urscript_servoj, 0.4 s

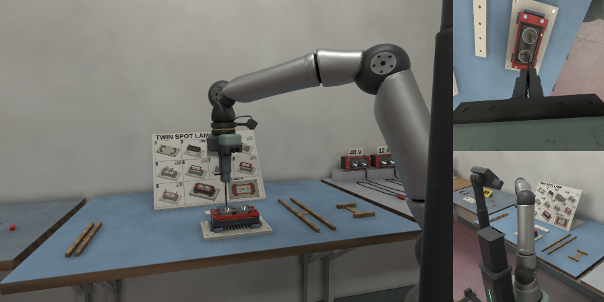R joints -30 15 26 87 -7 80 -53, 352 377 156, 0 0 -100, -94 -33 0, 4. Torso joints 279. Base. Camera -338 483 318, 98 -16 -13, -16 -99 -3
servoj([-0.5233, 0.2664, 0.4480, 1.5104, -0.1161, 1.3931, -0.9275])
rq_move(247)
set_torso([0.279])
set_base([0.000, 0.000, 0.0000])

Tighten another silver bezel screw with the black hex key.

servoj([-0.4847, 0.3245, 0.5816, 1.4569, -0.1807, 1.4161, -1.6319])
rq_move(255)
